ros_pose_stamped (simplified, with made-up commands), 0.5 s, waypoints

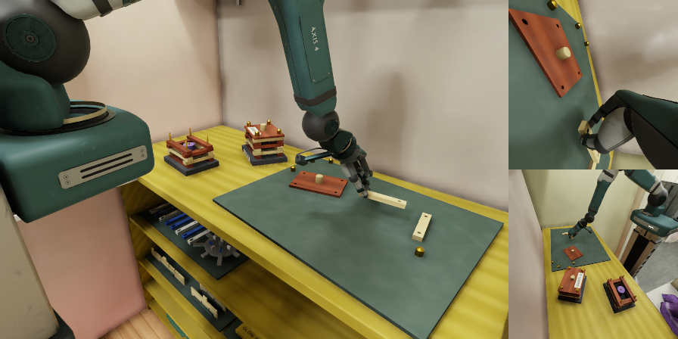R 581 -287 62, 6 -49 -87, 100 9 2, 7, tips 15 30 124, 16 60 126, 7 44 66. Base. Camera -106 -461 424, 72 55 -42, 60 -80 -1
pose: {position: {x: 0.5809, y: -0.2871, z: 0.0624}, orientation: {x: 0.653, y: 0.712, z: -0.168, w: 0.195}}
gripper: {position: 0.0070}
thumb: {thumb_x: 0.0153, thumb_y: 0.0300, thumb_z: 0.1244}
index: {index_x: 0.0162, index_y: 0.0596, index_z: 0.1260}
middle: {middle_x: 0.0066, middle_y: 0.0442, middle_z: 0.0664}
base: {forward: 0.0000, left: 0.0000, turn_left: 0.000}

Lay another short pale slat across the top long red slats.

pose: {position: {x: 0.5806, y: -0.2868, z: 0.0800}, orientation: {x: 0.657, y: 0.710, z: -0.166, w: 0.189}}
gripper: {position: 0.0000}
thumb: {thumb_x: 0.0160, thumb_y: 0.0396, thumb_z: 0.1223}
index: {index_x: 0.0175, index_y: 0.0498, index_z: 0.1229}
middle: {middle_x: 0.0066, middle_y: 0.0453, middle_z: 0.0631}
base: {forward: -0.0002, left: 0.0000, turn_left: 0.000}
